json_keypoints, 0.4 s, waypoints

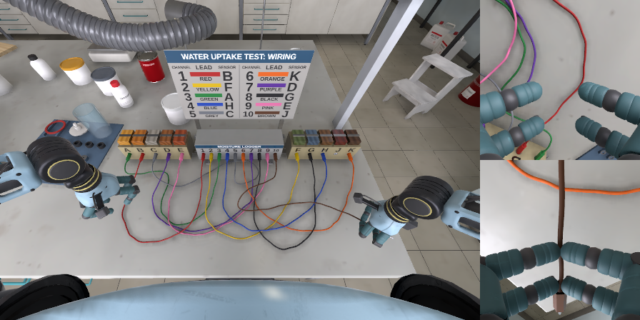R 274 -378 61, 0 -2 -100, 84 -55 1, 0, tips 19 -7 109, 19 8 109, -19 9 109, -19 -9 109. L 319 337 131, 0 0 -100, -56 83 0, 28, tips 19 22 109, 19 -22 109, -19 -22 109, -19 22 109. Base. Head 0 56. Camera 123 0 644, 56 0 -83, 0 -100 0
{"right": {"points": [274.0, -376.6, 181.1, 265.2, -372.9, 61.1, 281.9, -383.9, 61.2], "thumb": [18.6, -6.9, 108.7], "index": [18.6, 8.1, 108.6], "middle": [-18.6, 8.7, 108.9], "ring": [-18.6, -8.8, 108.7]}, "left": {"points": [319.2, 337.4, 251.3, 305.7, 357.1, 131.2, 333.0, 317.2, 131.3], "thumb": [18.6, 22.4, 109.2], "index": [18.6, -22.2, 109.2], "middle": [-18.6, -22.3, 109.2], "ring": [-18.6, 22.3, 109.2]}, "base": [0.0, 0.0, 0.000], "head": [-0.001, 0.980]}

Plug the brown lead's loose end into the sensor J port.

{"right": {"points": [300.7, -364.3, 224.5, 290.9, -370.4, 104.6, 310.9, -372.4, 104.8], "thumb": [18.6, -4.2, 106.8], "index": [18.6, 4.6, 106.1], "middle": [-18.6, 5.2, 106.3], "ring": [-18.6, -4.3, 105.7]}, "left": {"points": [319.5, 337.4, 251.1, 305.9, 357.2, 131.1, 333.3, 317.2, 131.2], "index": [18.6, -22.3, 109.1], "middle": [-18.6, -22.3, 109.1], "ring": [-18.6, 22.4, 109.1]}, "base": [-0.1, 0.0, 0.000]}
